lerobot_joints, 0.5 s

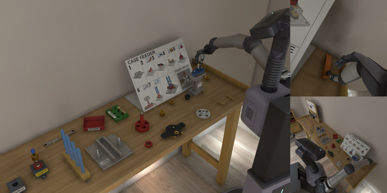R joints 120 -4 1 57 7 -25 7, 699 -89 90, 1 17 -99, 100 -9 0, 26, tips 13 20 105, 20 57 106, 5 59 105, -9 34 55. Torso joints 724. Base. Camera -691 887 1079, 74 -32 -60, -41 -91 -3
{"j1.pos": 120.2, "j2.pos": -4.0, "j3.pos": 1.2, "j4.pos": 57.5, "j5.pos": 6.7, "j6.pos": -24.8, "j7.pos": 7.4, "grip.pos": 32, "thumb_x.pos": 12.7, "thumb_y.pos": 19.9, "thumb_z.pos": 104.6, "index_x.pos": 19.6, "index_y.pos": 57.4, "index_z.pos": 105.7, "middle_x.pos": 5.3, "middle_y.pos": 59.1, "middle_z.pos": 105.4, "ring_x.pos": -8.6, "ring_y.pos": 34.1, "ring_z.pos": 55.5, "t1.pos": 724.2, "forward.pos": 0.0, "left.pos": 0.0, "turn_left.pos": 0.0}

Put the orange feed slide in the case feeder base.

{"j1.pos": 118.0, "j2.pos": -4.2, "j3.pos": 0.9, "j4.pos": 54.6, "j5.pos": 6.9, "j6.pos": -25.5, "j7.pos": 7.9, "grip.pos": 28, "thumb_x.pos": 12.7, "thumb_y.pos": 21.4, "thumb_z.pos": 104.2, "index_x.pos": 19.6, "index_y.pos": 56.7, "index_z.pos": 105.2, "middle_x.pos": 5.3, "middle_y.pos": 57.4, "middle_z.pos": 104.9, "ring_x.pos": -8.6, "ring_y.pos": 33.9, "ring_z.pos": 56.0, "t1.pos": 724.2, "forward.pos": 0.0, "left.pos": 0.0, "turn_left.pos": 0.0}
